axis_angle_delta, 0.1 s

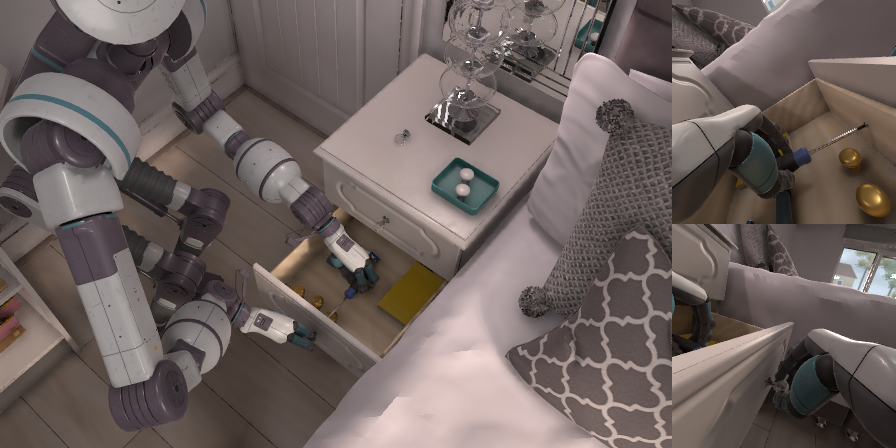R 487 -167 369, 50 16 -85, 83 -38 42, 15, tips 22 40 152, 34 76 154, 9 76 154. L 589 23 374, 23 -11 -97, -88 39 -26, 25, tips 21 -34 153, 33 -77 154, 9 -80 154. Base. Camera 793 -895 2018, -15 55 -82, 97 23 -3

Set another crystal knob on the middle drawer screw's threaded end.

right position: 0.1 0.0 0.1; rotation: 0.50 0.87 0.00 4.1; gripper: 0.1; thumb: 0.1 1.6 -0.5; index: -0.2 -0.9 -0.3; middle: 0.0 -0.7 -0.3
left position: 0.0 -0.1 0.1; rotation: -0.99 -0.07 -0.13 0.1; gripper: 1.0; thumb: 0.5 -3.9 -1.5; index: -0.2 1.7 -0.6; middle: -0.1 1.8 -0.8
